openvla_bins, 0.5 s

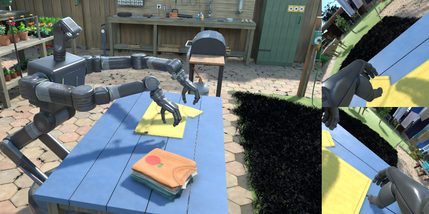R 46 74 1340, -3 91 42, 98 10 -15, 36, tips 15 21 124, 21 72 125, 4 72 125, -12 73 122, -28 75 109. L 168 -30 1561, -3 91 42, -97 -12 20, 36, tips 15 -21 124, 21 -72 125, 4 -72 125, -13 -73 121, -28 -74 109. Base. Camera 708, 2 -91 -42

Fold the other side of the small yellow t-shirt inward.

125 125 128 128 128 128 96 128 128 128 128 128 128 128 128 128 128 128 128 128 128 128 125 125 128 128 128 128 95 128 128 128 128 128 128 128 128 128 128 128 128 128 128 128 147 127 126
